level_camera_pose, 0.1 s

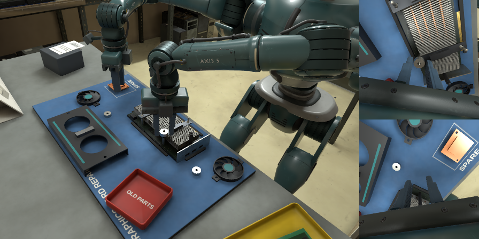R -166 448 719, 1 100 0, 12 0 99, 31. L -18 473 540, 0 100 0, 99 0 12, 27. Base. Camera 544, 3 63 78, 100 -5 0
R459612430501600500512500599031 L496618385500600500599500512027 B500500500

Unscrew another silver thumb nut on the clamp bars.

L496618385500600500599500511037
